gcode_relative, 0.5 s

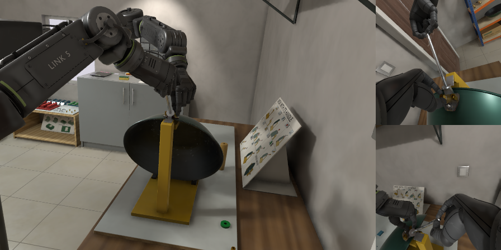R 524 -15 403, 0 72 -70, 100 -1 -1, 0, tips 15 30 90, 16 46 92, 5 37 56, -8 35 50, -18 34 45. L 535 99 317, 0 0 -100, -54 84 0, 2, tips 12 -29 104, 13 -50 106, 6 -38 53, -9 -35 47, -18 -35 43. Base. Camera 661 -631 538, -12 94 -33, 99 15 8

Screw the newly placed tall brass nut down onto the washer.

T1 G91 G1 X-0.2 Y0.1 Z0.1 A0.0 B0.0 C0.0 S0.5
T2 G91 G1 X-1.3 Y0.4 Z0.1 A0.2 B0.6 C39.9 S4.7
T2 M100 (thumb) -0.1 2.0 0.1
T2 M100 (index) -0.1 -1.9 0.1
T2 M100 (middle) 0.0 2.0 3.1
T2 M100 (ring) 0.2 0.6 5.1
T2 M100 (little) -0.3 2.0 2.1
